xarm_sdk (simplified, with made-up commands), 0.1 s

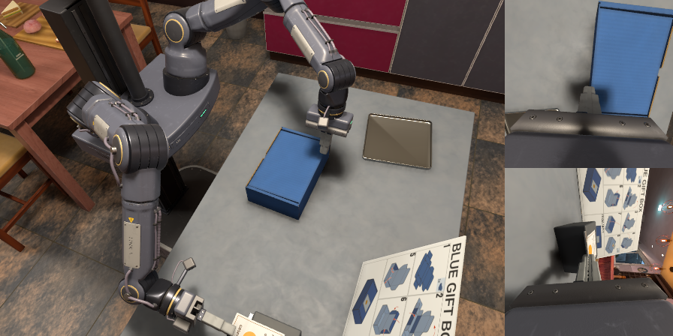R 621 -475 935, 96 11 -25, 25 2 97, 0. L 614 48 974, 1 -19 -98, -100 -6 0, 0. Base. Camera 829 -577 1759, -37 48 -79, 86 50 -10
right.set_servo_cartesian([620.6, -474.9, 934.5, 104.6, -0.1, 96.2])
right.set_gripper_position(1)
left.set_servo_cartesian([614.3, 48.4, 974.4, -179.8, -11.2, -86.8])
left.set_gripper_position(0)
base.move(0.0, 0.0, 0.0)

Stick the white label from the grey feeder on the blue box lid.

right.set_servo_cartesian([597.6, -476.3, 946.3, 105.0, -0.2, 96.2])
right.set_gripper_position(0)
left.set_servo_cartesian([579.3, 68.2, 984.1, -179.9, -13.5, -86.5])
left.set_gripper_position(216)
base.move(0.0, 0.1, -0.1)
